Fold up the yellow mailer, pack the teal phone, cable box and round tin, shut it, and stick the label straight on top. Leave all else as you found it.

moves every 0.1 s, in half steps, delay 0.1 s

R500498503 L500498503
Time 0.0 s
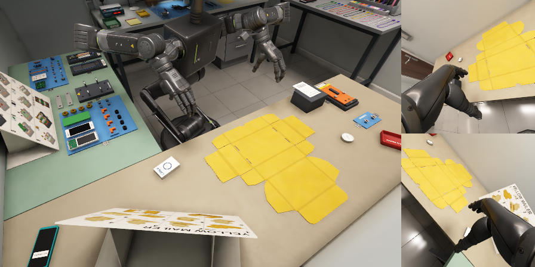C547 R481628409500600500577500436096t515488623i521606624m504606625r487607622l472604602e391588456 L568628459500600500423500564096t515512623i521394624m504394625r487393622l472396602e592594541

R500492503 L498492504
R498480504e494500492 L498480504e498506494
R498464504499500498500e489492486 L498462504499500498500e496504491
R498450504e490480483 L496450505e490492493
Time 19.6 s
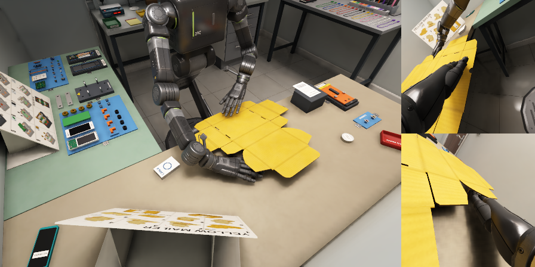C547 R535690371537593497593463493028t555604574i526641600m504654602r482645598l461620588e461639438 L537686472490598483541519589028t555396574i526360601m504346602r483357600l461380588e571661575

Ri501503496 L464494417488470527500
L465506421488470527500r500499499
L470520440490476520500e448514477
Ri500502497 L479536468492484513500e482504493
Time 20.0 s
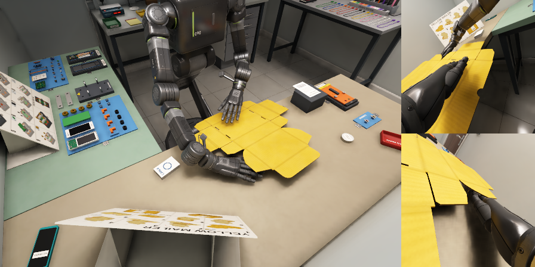C547 R535690371537593497593463493028t555604574i527641600m504653602r482645598l461620588e461639438 L529686455477594473519531593028t555396574i526360601m504346602r483356599l461379588e558666566

Ri500503497 L486546488496490508500r500501500e504500505
Ri500503496 L492550499498494507500r500498498e508500507
L491550502502496506500r499499498l499499498e499500506
Ri500503496 L494540505r498500499e496500501
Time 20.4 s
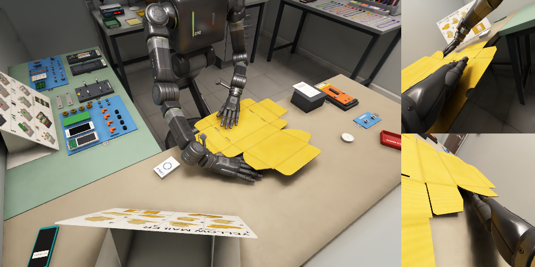C547 R535691372537593496593463493028t555604575i526641600m504653602r482645598l460621588e461639438 L526693451474590465509539592028t555396574i526359601m504346601r484353595l461374582e556666566

Ri500503495 Lm500501501r498501500l498504504e499500496
Ri500504494 Li501497496r498502501l498504504
Ri501504494 Ll498505505
R511496504503498498500t501500499i501504494 Li501497495r498502502l498505505
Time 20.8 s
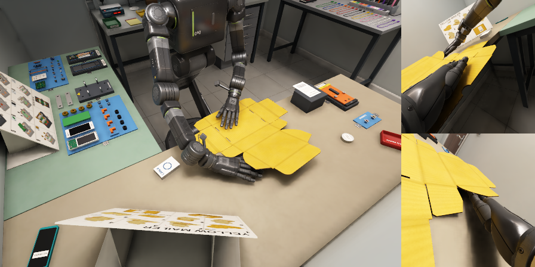C547 R535690372537593496593463493029t555604575i526642599m504653602r482645598l460621588e461639438 L526693451475589463509540591029t555396574i526359600m504346601r483353595l461374581e556666567

R531494514508498491500i501504493 Lm500502502r497503502l498506505
R547490529515494486500i501504492 Ll498506505
R547482545521490484500i501505491 Li500501500m501503503r498502501l498506504
R534474555524484485500i500501498 Li500498497r499505504l497505504
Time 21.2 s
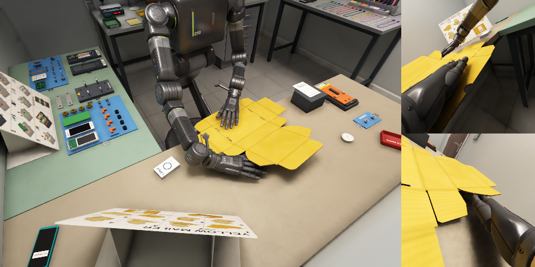C547 R541689376543590504590457493030t554604575i527645594m504653602r482645598l460621588e464638438 L526694451475589463509540591030t555396574i527358599m503344599r482351591l460373579e555666567

R509470556520476493500i500496504 Lm502503504r499507507l498507507
R494472552514468502500i500498504 L499526506r499509509l497507508
R483480550507462512500t505499499i500498503 Li500497496r499507509l497508509
R475488544498458517500i500499502 Li500498495m501505506r499507509l497508510
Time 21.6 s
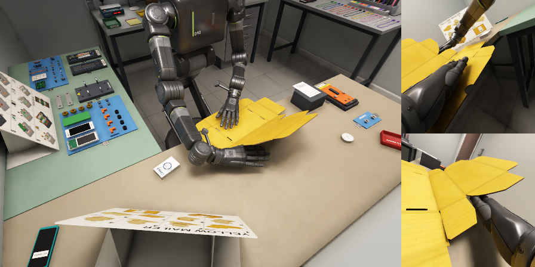C547 R542683388541587526589456506029t552605574i527645595m504653602r482645598l460621588e467636437 L526694451475589463509541591030t555396574i527358598m504344599r482352591l460374578e555666567

R471496535487458520500t507498499 Li500498495m501506507r499507509
R470500530479462516500 Li500498496r499507509l498508510
R470496530473464510500 Li500500501r500507509l498508510
R470498533468468504500 Li500502504m501506506r500508509l498509510
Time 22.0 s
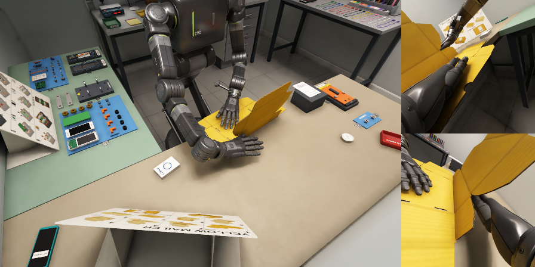C547 R536682394525593526589467532028t554605573i527643597m504653602r482645598l460621588e467633435 L526694451475589463509541591031t555396574i527355594m504346601r481353593l460374580e555666567

R469504536469480496500t506497501 Li500502503r500509509
R471516537474490489500e428554534 Lm501505506r500507507l497508509
R477520530480496490500t507496501 Lm501505506r500505507l497508509
R486516518487498492500 Lr500506507l497508510
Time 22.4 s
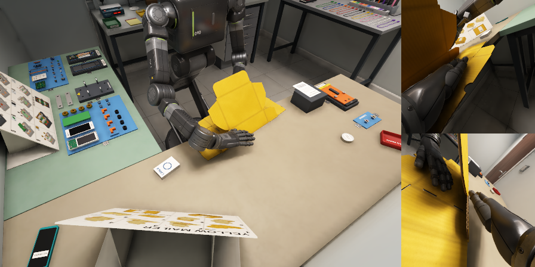C547 R530683401526596510583473549028t554605574i527643597m504653602r482645598l460621588e455643441 L526693451475589462509541591029t555396574i527357597m505347602r482354595l459375581e555666567

R494512509t509496501 Lr500507508l498509511
Rt513495502 L499526506516502505500m501505505r501509510l498512512
Ll498513513
Rt513494502 Lm500504504r501509510l498513513
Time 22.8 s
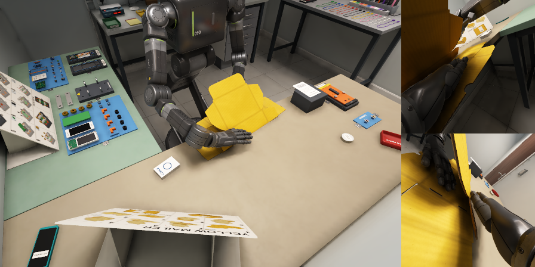C547 R529684402529596508582472549027t549606573i527643597m504653602r482645598l460621587e451645443 L526693451476589462509541591029t555396574i527357597m505348603r482354597l460376584e555666567

Ll498512511
Rt515493502l500502498 Lm500503503
Rt516493502 Lm500502503
R503506498500498503500t517492502l500500499 Lm500502502
R514496485507498510500t517492502l500501499 Lm499502502l498512511
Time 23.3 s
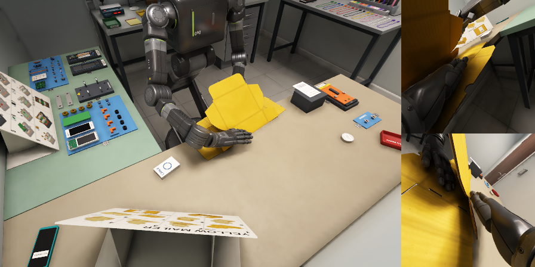C547 R529684402529596508582471549027t550606574i527643597m504653602r482645598l460623586e451645443 L526693451476589462509541591029t555396574i527357597m505348604r482355597l460376584e555666567

R523488470516502511500t517491501l500500499
R529492458524510509500t512493501 Lm499501501
R521498454525518506500 Lr502509508
R496500455517520502500t501500500 Ll499513511
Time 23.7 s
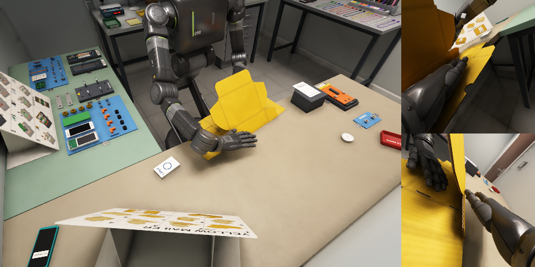C547 R533682397523595519585471543035t566598575i527643597m504653602r482645598l460622585e461637437 L526693451476589462509541591029t555396574i527357597m504348604r482355597l459376584e555666567

R470496450506518501500t498502500 Lm499500500l499513512
R448488444496512501500t498502499 Lr502509509
R437482443490506503500t498502499 Lr502510510
R429488443484506502500t498501499
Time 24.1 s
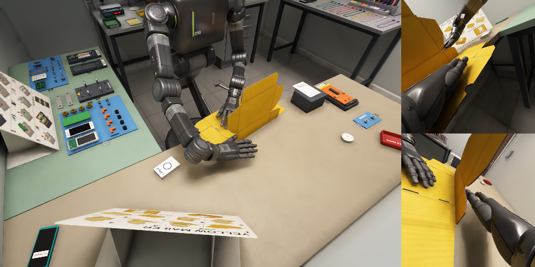C547 R528681387524594523590469530034t564600575i527643597m504653602r482645598l460622585e463631432 L526693451476589462509541591029t555396574i527357597m504348603r482356597l460377584e555666567

R430496447483508500500t497501500 Lm500500499r502509510
R434508459486510498500t496502500 Ll499513512
R451512472488510497500t495503500 Lm500499499r502509509
R474508485t495502500 Lr502509509l499514512
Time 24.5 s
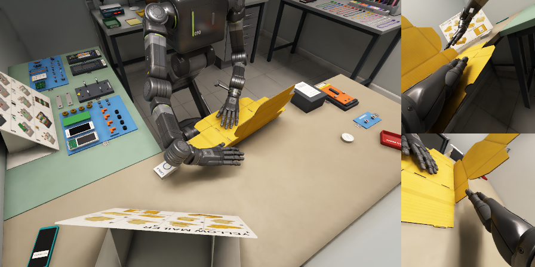C547 R513680377525596511592473528032t561601574i527643597m504653602r482645598l460623585e453630431 L526693451476589462509541591029t555396574i527357597m504348603r482355598l460377584e555666567

Rt496502500
Rt498501500 Ll499514512
hold
hold
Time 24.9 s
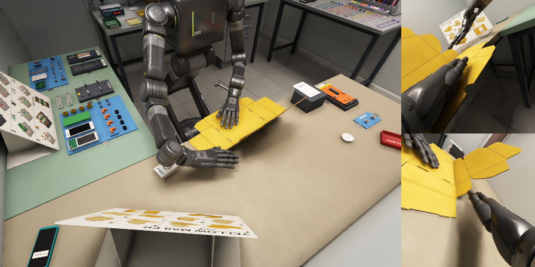C547 R510681375526596507592473527029t556604574i527643597m504653602r482645598l460622585e450632431 L526693451476589462509541591029t555396574i527357597m504347602r482355598l460377585e555666567

Lr502508508
R503502498t501500500 Ll499514513
hold
R504502499t499500500
Rt497501500
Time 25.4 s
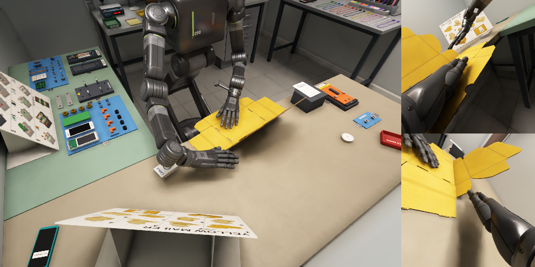C547 R510681374526596508592473527030t557603574i527643597m504653602r482645598l460622585e451631431 L526693451476589462509541591029t555396574i527357597m504347602r482355598l460377585e555666567

Rt496501500
Rt499501500
R503504520500504500500
R503508548500510500500
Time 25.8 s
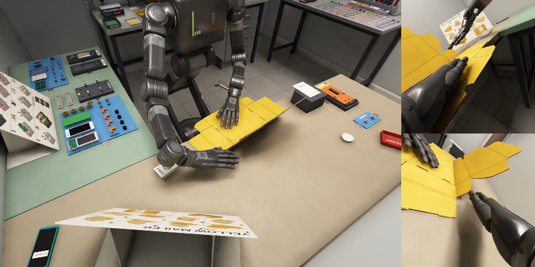C547 R510682374526596508592473527029t554605574i527643597m504653602r482645598l460622585e451631431 L526693451476589462509541591029t555396574i527357597m504347602r482355598l460377585e555666567

R489508568500516503500 Ll499514512
R470500573500520503500
R459498576500520503500e397546570
R455498577500520503500i501500500 Lr501507507l499514512
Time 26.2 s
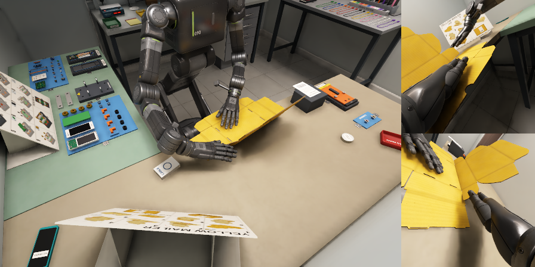C547 R508682386525597504595474517029t555604574i526643597m504653602r482645598l460623585e436645443 L526693451476589462509541591029t555396574i527357597m504347602r483356598l460377585e555666567

R462496579501520504500
R473492583500524507500
R488490587500528510500
R499490588500530510500 Ll499515513
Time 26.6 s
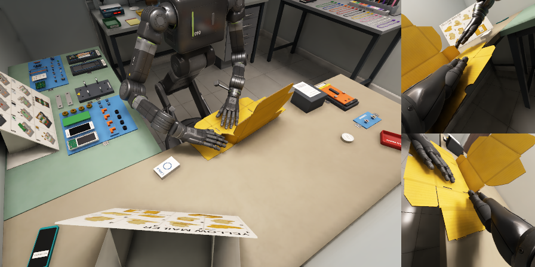C547 R499682403522598500598478501029t555604574i526643597m504653602r482645598l460623585e417650458 L526693451476589462509541591029t555396574i527357597m504347602r482355598l460377585e555666567

R517492582502528509500i502501500e482520559 Lr502507507
R538492574503526508500e512528549
R551492554502522506500e533530530
R558494537501514504500m501501499
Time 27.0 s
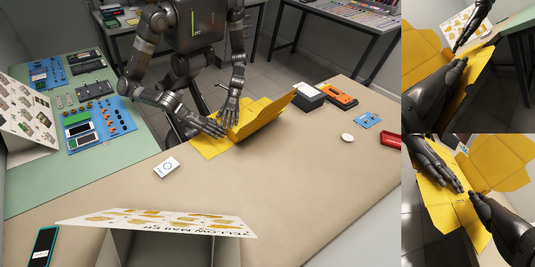C547 R501680421515599497597484480030t555604574i527644596m503653602r482645598l460623585e412654471 L526693451476589462509541591029t555396574i527357597m504347602r482356598l460377585e555666567

R556496515500506503500i499500499m502501499
R554498499501502502500m502501498
R549500485i499500500m502500500
R546500478m501500500 Lr502506507
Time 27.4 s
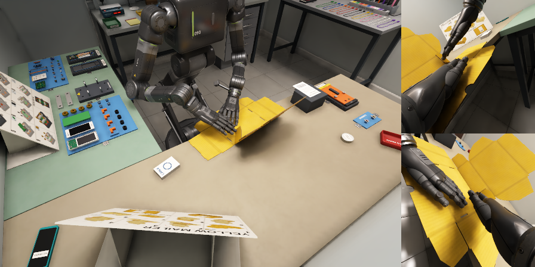C547 R514679425513599496595487473030t555604574i527644596m504654602r482645598l460623585e424659470 L526693451476589462509541591029t555396574i527357597m504347602r482356598l460377585e555666566

R539500473
R537500472m500500499
R527500480 Lr502506506
hold
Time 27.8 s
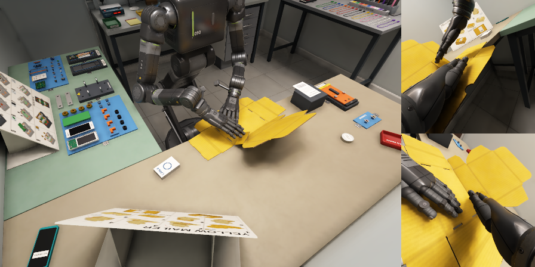C547 R522679420513599496595487473029t555604574i527644597m505653602r482645598l460623585e431659465 L526693451476589462509541591029t555396574i527357597m504347602r482355598l460377585e555666567

R489498506m499500500 Lr502505505
R463496518m499500500 Lr502506506
R445496524m499500500
R440496523m500499501e441494532
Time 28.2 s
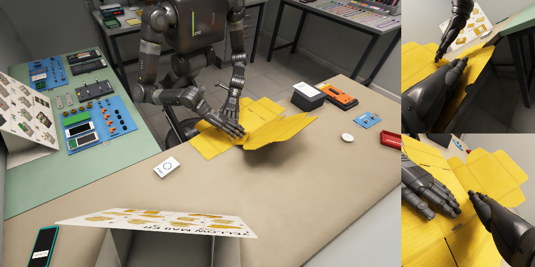C547 R518678422513599496595486473030t555604574i527644597m504654601r482645598l460623585e425658468 L526693451476589462509541591029t555396574i527357597m504347602r483355598l460377585e555666567

R435494504
R429492479m500500501 Ll498516513
R429502466507496492500
R431520469513490480500e442476516 Lr501506506
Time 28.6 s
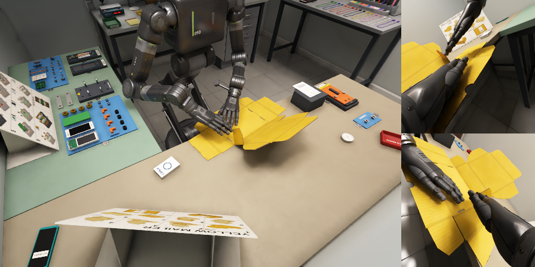C547 R503677422514599496595485473030t555604574i527644597m504654602r482645598l460623585e412654471 L526693451476589462509541591029t555396574i527357597m504347602r483355598l460377585e555666566

R442532476517486472500e458486524
R455536484518486471500 Ll499516513
R477524492513490478500
R493510498 Lr502505506
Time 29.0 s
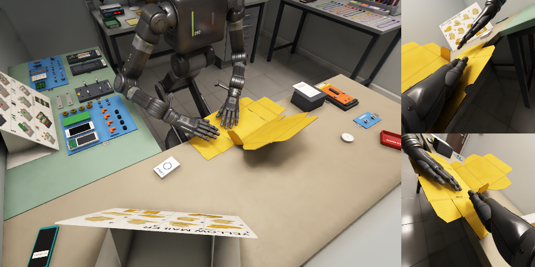C547 R493682418530595508594472479030t555604574i527644597m504654602r482645598l460623585e406652475 L526693451476589462509541591029t555396574i527357597m504347602r482356598l459377585e555666567

Ll499516514
hold
hold
R503514498503500500500 Lr502505505l500516514
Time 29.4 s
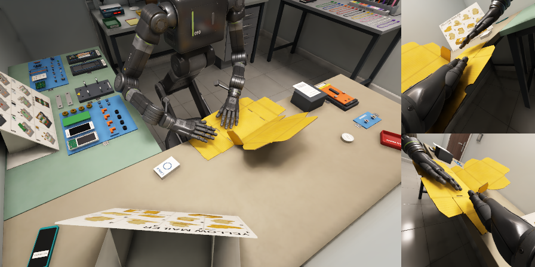C547 R492683418535593511593468480029t555604574i527644597m504654602r482645598l460623585e407653475 L526693451476589462509541591029t555396574i527357597m504347602r482355598l459377585e555666567

R503532498506500495500
R503542498508502494500
R502544499506502495500
R503538500503500498500 L498528507
